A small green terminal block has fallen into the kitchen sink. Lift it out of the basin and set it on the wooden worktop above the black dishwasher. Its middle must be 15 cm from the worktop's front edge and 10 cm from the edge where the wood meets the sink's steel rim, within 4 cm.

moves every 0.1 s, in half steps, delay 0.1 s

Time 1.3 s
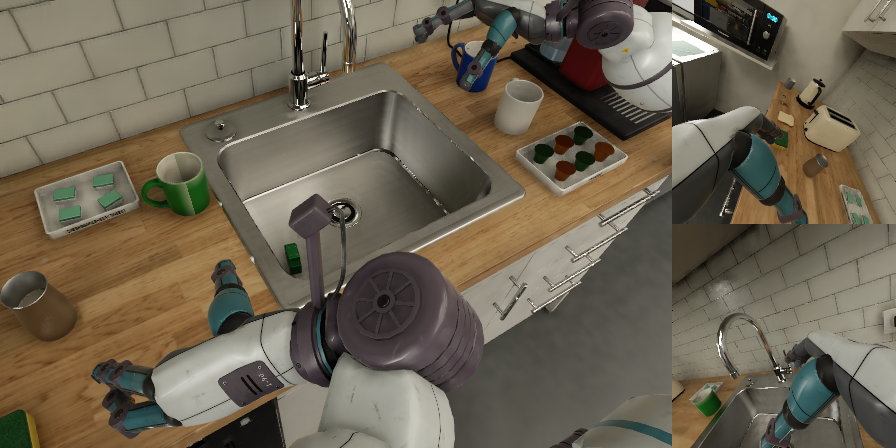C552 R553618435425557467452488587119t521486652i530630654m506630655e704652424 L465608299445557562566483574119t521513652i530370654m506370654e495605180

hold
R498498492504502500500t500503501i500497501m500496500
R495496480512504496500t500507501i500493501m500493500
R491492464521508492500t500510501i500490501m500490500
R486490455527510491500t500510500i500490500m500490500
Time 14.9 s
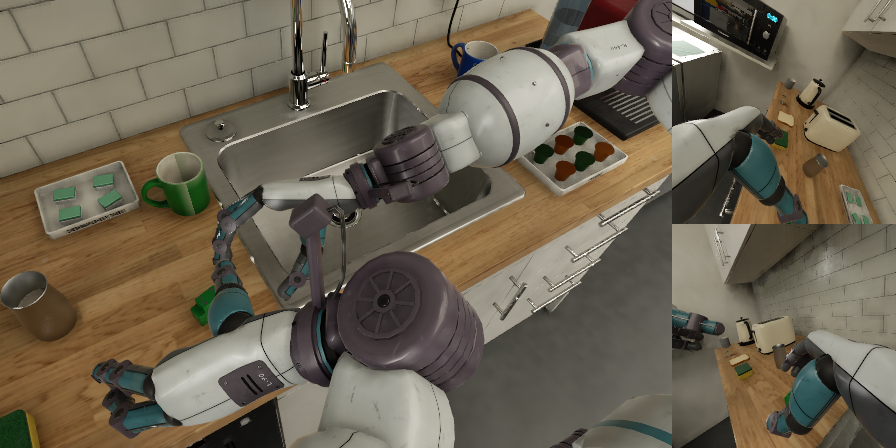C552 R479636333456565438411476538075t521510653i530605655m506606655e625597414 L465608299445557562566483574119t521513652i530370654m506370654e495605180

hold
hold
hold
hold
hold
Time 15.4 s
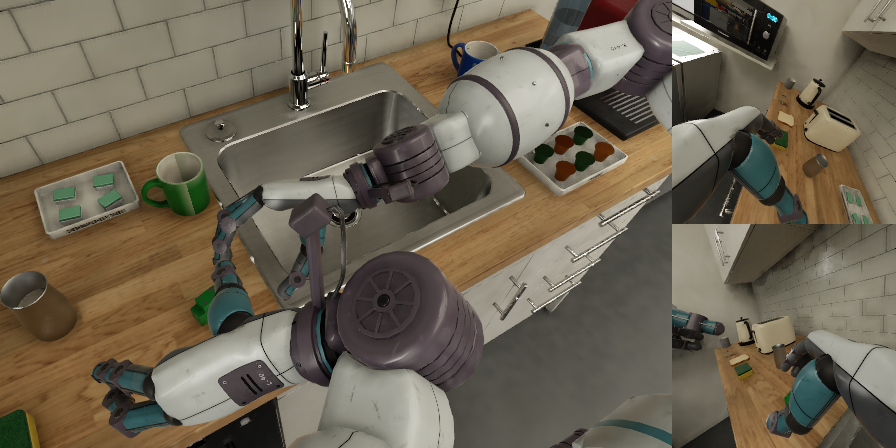C552 R479636333456565438411476538075t521510653i530605655m506606655e625597414 L465608299445557562566483574119t521513652i530370654m506370654e495605180

done
